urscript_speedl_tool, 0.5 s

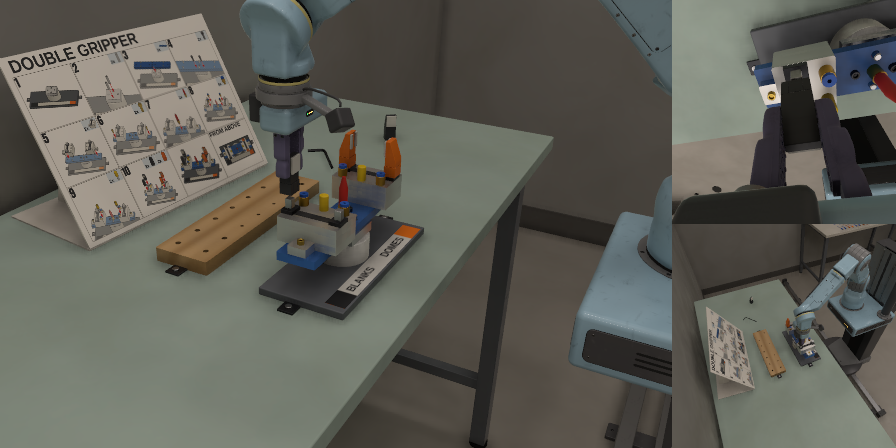R -58 373 894, 0 100 0, 46 0 89, 21. Base. Camera 549, 1 45 89, 100 -2 0

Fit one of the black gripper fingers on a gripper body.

speedl(in_tool([-0.001, 0.002, 0.012, 0.00, 0.00, 0.00]), a=5)
rq_move(255)
set_base([0.000, 0.000, 0.000])
